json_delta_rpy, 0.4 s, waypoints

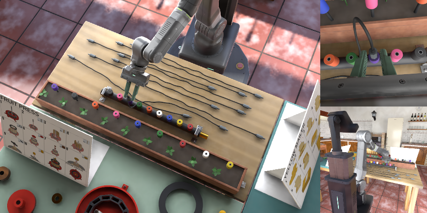R 575 -204 86, 71 -6 -70, -8 -100 0, 25. Base. Camera 1107 190 1519, -34 -16 -92, -36 93 -3

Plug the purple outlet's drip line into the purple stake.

{"arm": {"position": {"x": -11.4, "y": 1.5, "z": 11.3}, "rotation": {"roll": 0.4, "pitch": 0.3, "yaw": -0.5}, "grip": 0.27}}
